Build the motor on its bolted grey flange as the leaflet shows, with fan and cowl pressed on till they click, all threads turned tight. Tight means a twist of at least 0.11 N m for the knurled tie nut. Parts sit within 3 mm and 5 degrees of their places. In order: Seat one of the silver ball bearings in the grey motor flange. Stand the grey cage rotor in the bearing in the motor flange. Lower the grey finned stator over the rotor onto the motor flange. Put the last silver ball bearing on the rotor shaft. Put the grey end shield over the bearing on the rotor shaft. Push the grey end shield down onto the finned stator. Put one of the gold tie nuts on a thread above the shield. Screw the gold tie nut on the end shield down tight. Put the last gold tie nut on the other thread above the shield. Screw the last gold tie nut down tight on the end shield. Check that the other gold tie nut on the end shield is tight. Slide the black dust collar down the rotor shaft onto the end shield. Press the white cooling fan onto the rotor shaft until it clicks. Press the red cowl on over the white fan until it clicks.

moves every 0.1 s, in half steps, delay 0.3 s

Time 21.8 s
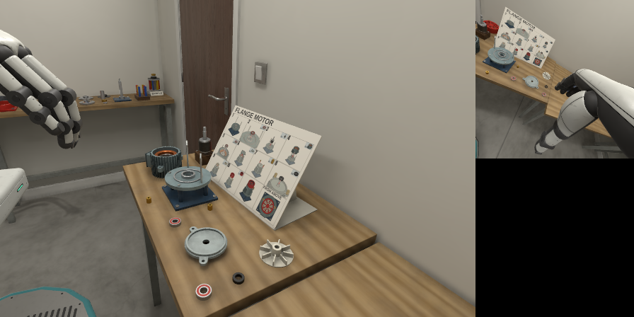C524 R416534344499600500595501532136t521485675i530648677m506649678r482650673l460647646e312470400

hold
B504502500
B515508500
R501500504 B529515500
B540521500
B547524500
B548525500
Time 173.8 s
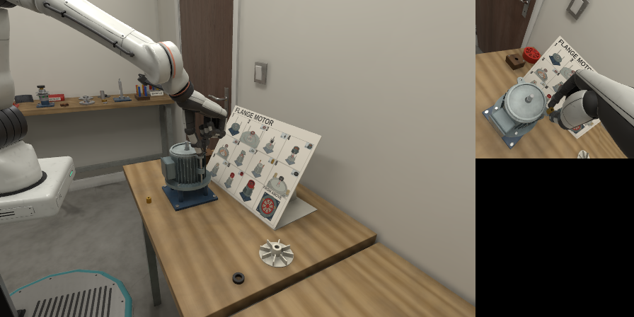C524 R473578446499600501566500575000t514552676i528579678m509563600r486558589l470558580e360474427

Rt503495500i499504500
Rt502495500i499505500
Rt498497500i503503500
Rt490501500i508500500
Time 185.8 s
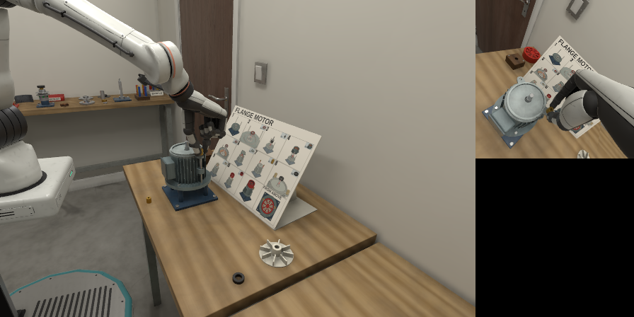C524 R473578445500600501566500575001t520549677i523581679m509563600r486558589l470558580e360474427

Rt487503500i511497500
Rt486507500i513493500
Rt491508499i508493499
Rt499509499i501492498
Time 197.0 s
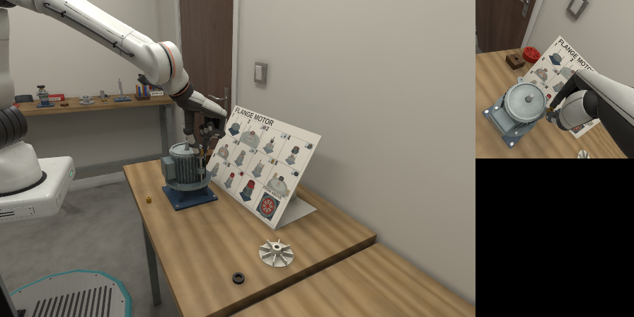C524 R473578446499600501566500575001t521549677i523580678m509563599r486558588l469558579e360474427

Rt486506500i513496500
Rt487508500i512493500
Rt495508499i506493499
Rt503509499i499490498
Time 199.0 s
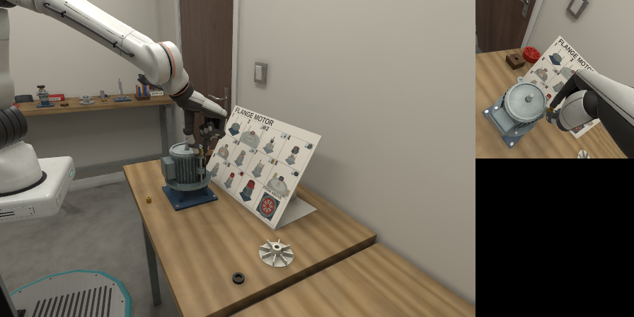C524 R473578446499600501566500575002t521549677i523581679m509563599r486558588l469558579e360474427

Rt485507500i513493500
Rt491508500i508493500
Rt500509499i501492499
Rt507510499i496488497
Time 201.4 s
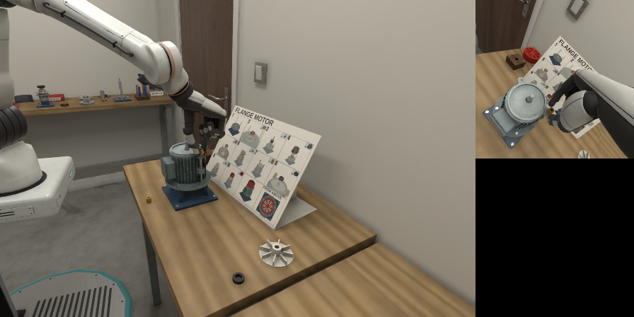C524 R473578446499600501566500575005t512547677i532583678m509563599r486558588l469558579e360473427

Rt510506500i495492498
Ri496493498
Rt510505499i496494497
Rt511506498i496493496
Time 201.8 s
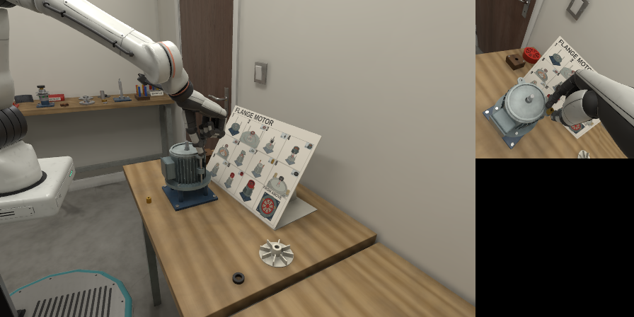C524 R473578446499600501566500575000t509556677i536575678m509563599r486558588l469558579e360473427

Rt511506497i495493496
Rt511507497i495492496
Rt511508497i495491496
Rt511510497i496490497
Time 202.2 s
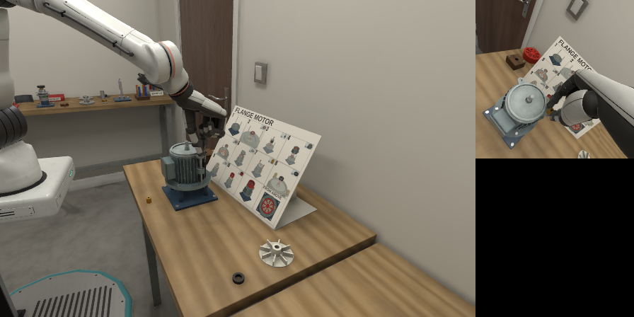C524 R473578446499600501566500575000t511554677i532577679m509563599r486558588l469558579e360474427

Rt510511497
Rt504499500i498501500
Rt502497500i499503500
Rt501495500i499505500
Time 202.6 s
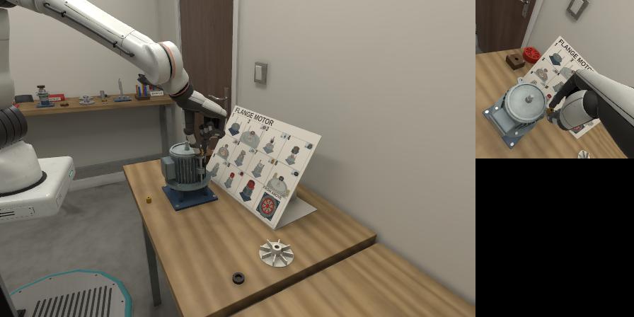C524 R473578446499600501566500575001t518550677i524580679m509563599r486558588l469558579e360474427

Rt498497500i502504500
Rt492500500i508501500
Rt487505500i513496500
Rt487508500i513493500
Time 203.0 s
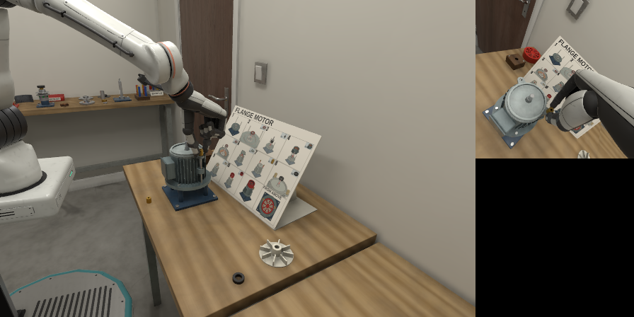C524 R473578446499600501566500575005t522546677i522583679m509563599r486558588l469558579e360474427

Rt493508499i507492499
Rt501509499i500491498
Rt508510499i495487497
Rt509510499i494487497
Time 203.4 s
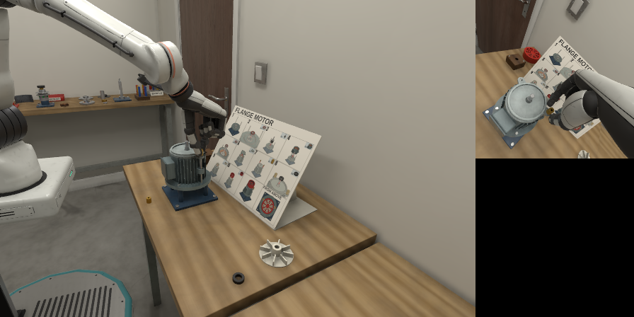C524 R473578446499600501566500575004t511547677i533582679m509563599r486558588l469558579e360474427

Rt509504500i495492498
Ri496493497
Rt510504498i495493496
Rt511505498i495493496
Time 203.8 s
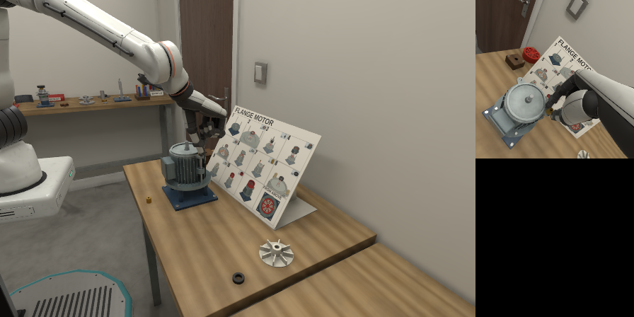C524 R473578446500600501566499575000t509557677i535575679m509563599r486558588l469558579e360473427

Rt512505498i495493496
Rt513507498i496492496
Rt512508497i496491496
Rt511509497i497490497
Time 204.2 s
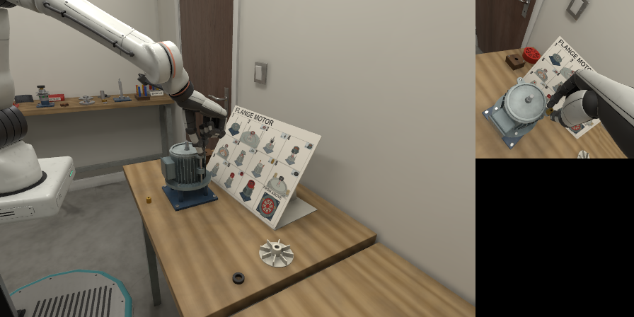C524 R473578446499600501566500575000t511554676i531578679m509563599r486558588l469558579e360474427

hold
Rt505497500i499502500
Rt503494500i499505500
Rt501495500i500505500
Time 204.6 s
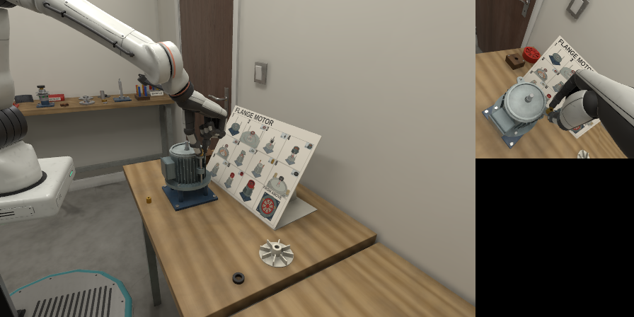C524 R473578446500600501566500575000t518551677i524580678m509563599r486558588l469558579e360474427

Rt495498500i505502500
Rt488503500i511498500
Rt485507500i513494500
Rt490508500i510493500
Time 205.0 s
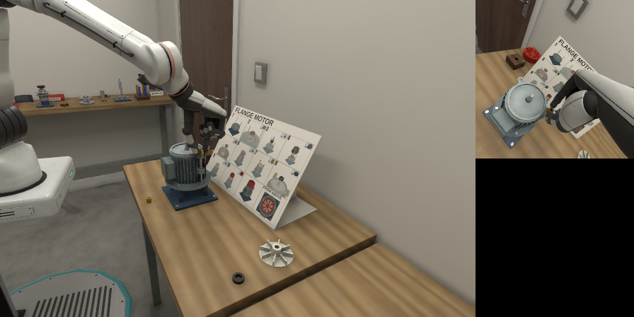C524 R473578446499600501566500575006t522546677i523583679m509563599r486558588l469558579e360474427

Rt498509500i503492499
Rt506510499i497489497
Rt509511499i493486496
Rt509505500i495492498
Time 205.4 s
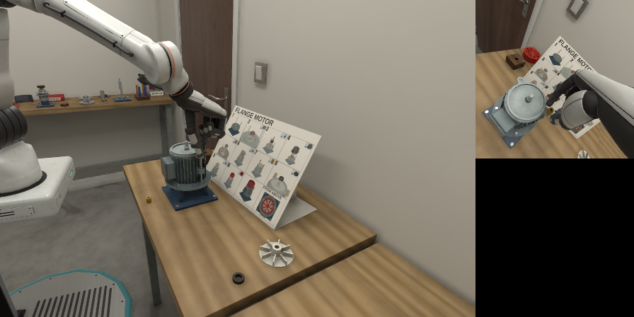C524 R473578446500600501566500575001t507550677i537581679m509563599r486558588l469558579e360474427

Rt509504500
Rt511504499i497493497
Ri496493496
Rt512505498i495493496
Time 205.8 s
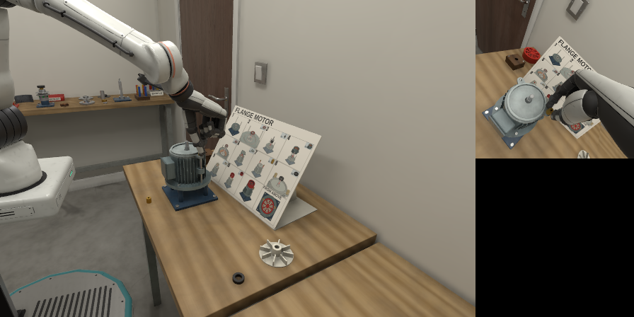C524 R473578446499600501566499575000t509557677i534575679m509563599r486558588l469558579e360473427

Rt512506497i494492496
Rt513507497i495491496
Ri496490496
Rt510510497i498490497
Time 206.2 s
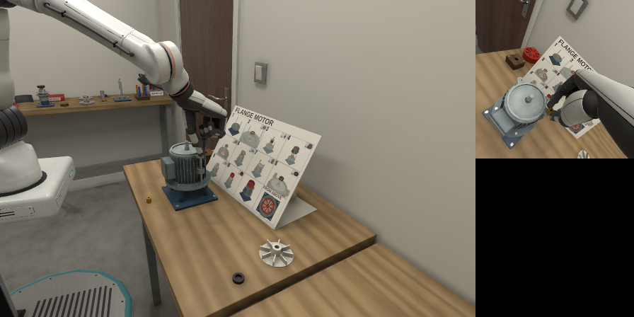C524 R473578446499600501566500575000t511554677i532578679m509563599r486558588l469558579e360474427

Rt505498500i498501500
Rt504496500i499504500
Rt503495500i500505500
Rt497497500i503503500
